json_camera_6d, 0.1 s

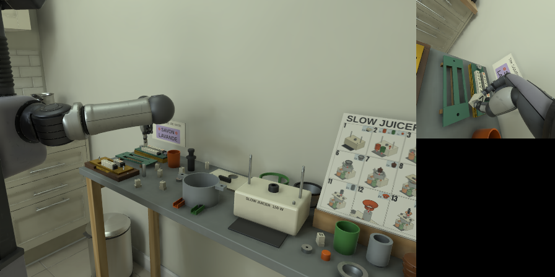R -276 3 1294, -2 95 31, -11 -31 94, 6, tips 13 26 104, 13 51 105, 6 38 52, -8 36 47. Base. Camera 1331, 2 -96 -28
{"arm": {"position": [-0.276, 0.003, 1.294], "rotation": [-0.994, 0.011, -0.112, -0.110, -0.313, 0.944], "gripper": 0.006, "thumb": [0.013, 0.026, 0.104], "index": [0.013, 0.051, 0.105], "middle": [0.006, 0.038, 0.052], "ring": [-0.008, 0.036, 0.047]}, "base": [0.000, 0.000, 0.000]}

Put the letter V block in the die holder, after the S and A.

{"arm": {"position": [-0.297, 0.010, 1.288], "rotation": [-0.880, 0.110, -0.463, -0.472, -0.311, 0.825], "gripper": 0.000, "thumb": [0.014, 0.040, 0.099], "index": [0.015, 0.038, 0.100], "middle": [0.006, 0.038, 0.053], "ring": [-0.008, 0.036, 0.048]}, "base": [0.000, 0.000, 0.000]}
